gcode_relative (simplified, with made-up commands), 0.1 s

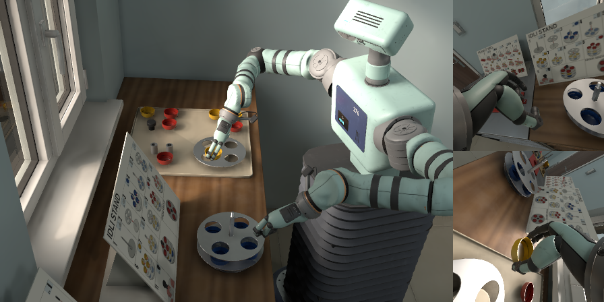R 463 -191 108, 26 -19 -95, 57 82 -1, 49, tips 13 7 105, 18 69 105, 4 70 105. L 469 313 233, 12 -35 -93, -97 -24 -4, 26, tips 14 -13 91, 13 -66 91, 5 -36 62. Base. Camera 841 1094 1070, -25 -77 -58, -96 28 5

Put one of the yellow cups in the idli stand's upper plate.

T1 G91 G1 X-8.4 Y18.9 Z3.6 A0.0 B0.0 C4.1 S34.7
T2 G91 G1 X0.0 Y0.3 Z-0.1 A0.0 B0.0 C0.0 S26.4
